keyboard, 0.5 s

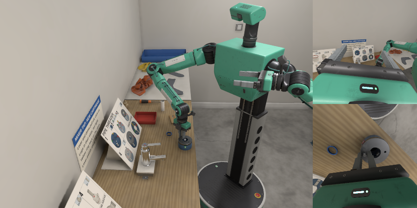R 131 982 1234, 0 100 1, 69 0 -73, 18. L 323 408 875, -88 7 46, 46 7 88, 110. Base. Camera 1899, -2 51 86, 100 4 0

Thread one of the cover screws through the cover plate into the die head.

R> q27 x18
